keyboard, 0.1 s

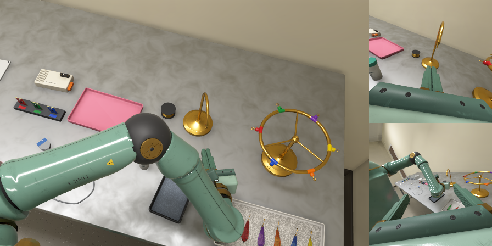R 254 604 -3, -57 7 82, 82 7 56, 110. L 113 786 372, -12 28 95, 99 0 12, 0. Camera 897, 6 86 51, 100 -7 0

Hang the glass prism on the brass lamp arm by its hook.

L> d3 f1 w4 i1 x1
